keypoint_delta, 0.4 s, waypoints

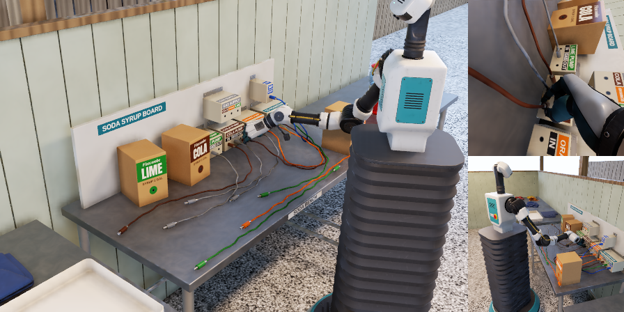R 68 997 2180, -40 73 55, -81 -1 -58, 0, tips 1 36 122, 18 55 125, 7 45 63, -10 44 55, -22 42 51. Base. Camera 1053, 0 44 90, 100 -1 0

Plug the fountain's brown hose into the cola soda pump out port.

R512500515473500480478500473t508514497i501485494m500500500r500500500l501500500 B500500500
